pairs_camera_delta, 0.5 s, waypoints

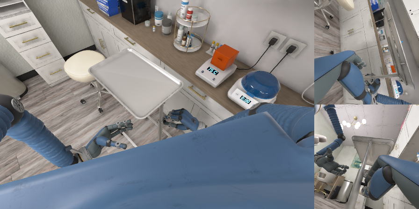R 59 111 970, -89 4 46, -32 -76 -57, 7, tips 26 50 197, 29 96 199, 11 70 108, -18 65 96. L -180 167 805, 99 -13 -6, 3 56 -83, 154, tips 26 17 196, 37 -167 199, 7 -168 200, -22 -169 194. Head -16 56. Camera 1470, 0 -56 -83

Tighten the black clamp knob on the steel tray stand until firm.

R: position x=+0 y=-4 z=-1 rotation rx=-17.7 ry=+15.2 rz=-10.4 grip=-7 thumb thumb_x=+3 thumb_y=+28 thumb_z=-9 index index_x=+4 index_y=-23 index_z=-8 middle middle_x=+0 middle_y=+2 middle_z=-7 ring ring_x=+0 ring_y=+3 ring_z=-5 | L: position x=+0 y=+0 z=+0 rotation rx=+0.0 ry=-0.1 rz=+0.0
